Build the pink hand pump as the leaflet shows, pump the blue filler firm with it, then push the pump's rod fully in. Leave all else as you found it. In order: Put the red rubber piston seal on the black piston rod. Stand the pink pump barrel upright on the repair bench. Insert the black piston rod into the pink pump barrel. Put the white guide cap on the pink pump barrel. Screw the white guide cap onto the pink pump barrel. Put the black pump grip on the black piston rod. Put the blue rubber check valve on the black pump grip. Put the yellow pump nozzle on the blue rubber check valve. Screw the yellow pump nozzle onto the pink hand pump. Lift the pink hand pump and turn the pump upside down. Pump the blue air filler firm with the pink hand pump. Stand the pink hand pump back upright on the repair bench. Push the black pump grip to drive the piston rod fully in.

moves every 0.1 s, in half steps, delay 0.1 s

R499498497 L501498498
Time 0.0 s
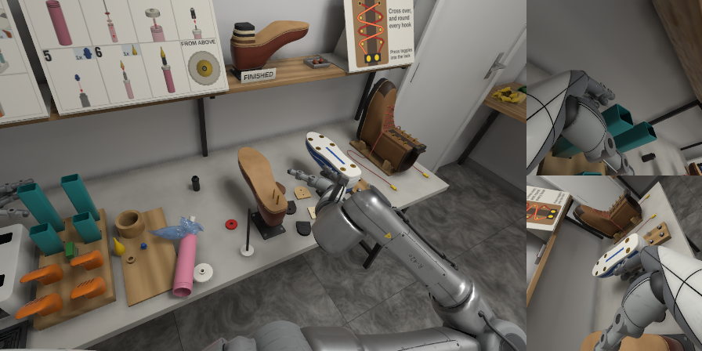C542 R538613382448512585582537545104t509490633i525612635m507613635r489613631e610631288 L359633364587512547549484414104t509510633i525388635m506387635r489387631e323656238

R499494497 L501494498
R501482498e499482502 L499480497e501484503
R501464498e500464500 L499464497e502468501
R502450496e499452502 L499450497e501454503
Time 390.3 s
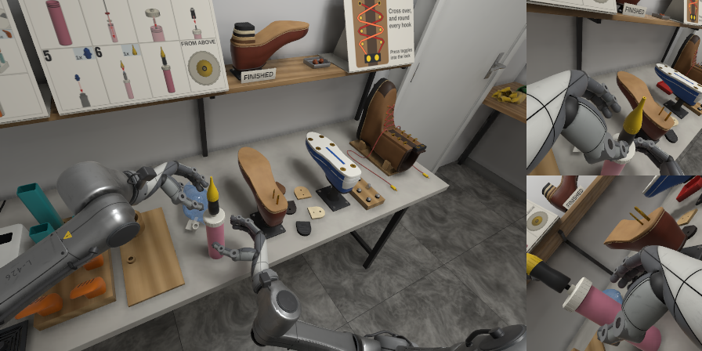C542 R487647354411502545545500589070t512508634i525594635m507594636r489595631e594685294 L469614357570571510513501401046t514480634i526419635m506418635r489457571e395605253

R571486480e561500482 L438456476
R578480484e568496483 L430456470
R579478486e569492484 L429458467
R571480489e563490488 L437464469
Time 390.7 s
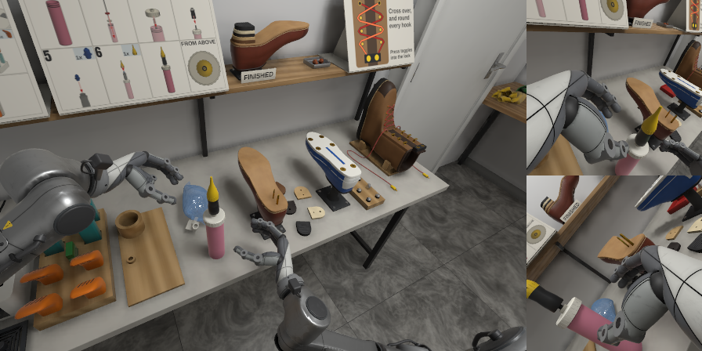C542 R502644351410502544545501590071t512508634i525594635m507594636r489595631e606686289 L455605352570571510513501401046t514480634i526419635m506418635r489457571e391598244

R556486493e551490491 L453470478
R537490495e534492494 L469480486
R521494497e519496498 L484488492
R510496498
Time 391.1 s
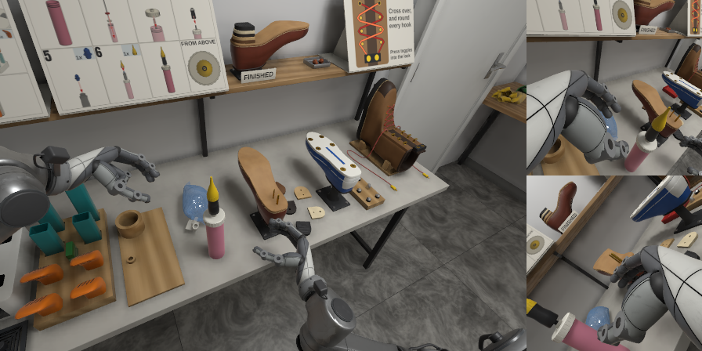C542 R512641349410502545545501590071t512508634i525594635m507594636r489595631e618683287 L445600348570571510513501401046t514480634i526419635m506418636r489457571e389593237

hold
hold
hold
hold
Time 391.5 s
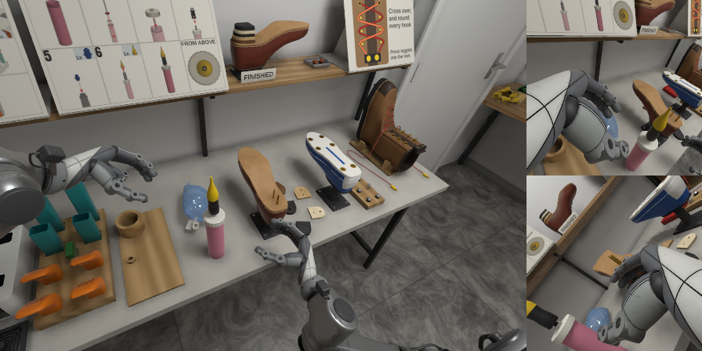C542 R512641349411502545545500589071t512508634i525594635m507594636r489595631e618683287 L445600348570571509512501401046t514480634i526419635m506418635r489457571e389593237

hold
hold
hold
hold
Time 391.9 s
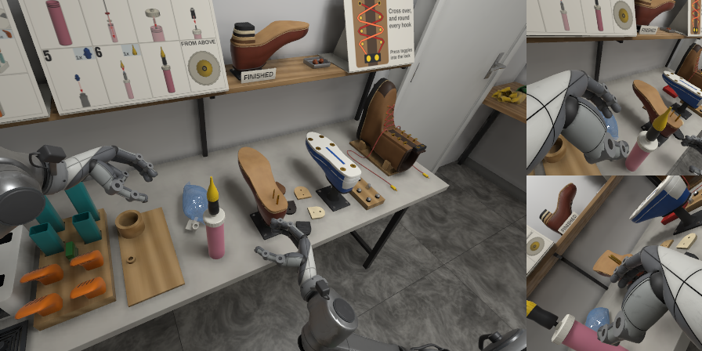C542 R512641349411502545545500589071t512508634i525594635m507594636r489595631e618683287 L445600348570571509512501401046t514480634i526419635m506418635r489457571e389593237

done
